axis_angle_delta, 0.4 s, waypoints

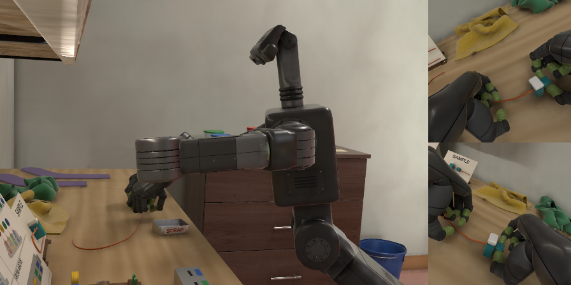R 486 -13 13, 8 46 -89, 83 45 31, 4, tips 18 33 106, 18 59 108, 7 45 64, -10 42 58, -22 41 52. L 441 68 13, 4 -23 -97, -90 -43 6, 7, tips 18 -31 107, 18 -63 108, 6 -43 74, -10 -41 66, -21 -39 60. Camera 136 1399 390, 9 -99 -12, -99 -10 5

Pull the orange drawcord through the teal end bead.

right position: 0.0 0.0 0.0; gripper: 0.0; thumb: 0.0 0.2 -0.2; index: 0.1 -0.5 -0.2; middle: 0.0 0.0 0.1; ring: 0.0 0.0 0.0; little: 0.0 0.0 0.0
left position: 1.3 0.2 -1.2; rotation: 0.26 0.05 -0.96 16.5; gripper: 0.7; thumb: 0.0 -0.1 0.0; index: 0.0 0.2 0.0; middle: 0.0 0.0 0.0; ring: 0.0 0.0 0.0; little: 0.0 0.0 0.0
